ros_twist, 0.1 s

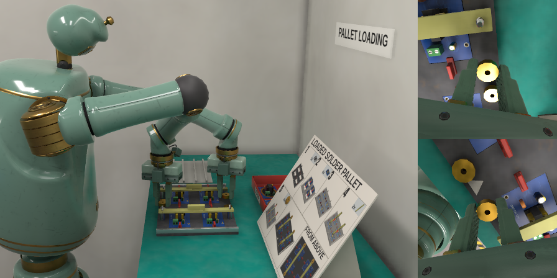R 344 33 41, 0 0 -100, 92 -39 0, 23. L 542 62 41, 0 0 -100, 90 -44 0, 25. Base. Camera 254 -1261 611, 17 95 -28, 99 -17 1

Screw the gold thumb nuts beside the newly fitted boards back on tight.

right_twist: {linear: {x: -0.003, y: -0.051, z: 0.091}, angular: {x: 0.00, y: 0.00, z: 0.00}}
right_gripper: {position: 0.000}
left_twist: {linear: {x: 0.002, y: 0.049, z: 0.081}, angular: {x: 0.00, y: 0.00, z: 0.00}}
left_gripper: {position: 0.000}
cmd_vel: {linear: {x: 0.000, y: 0.000}, angular: {z: 0.00}}
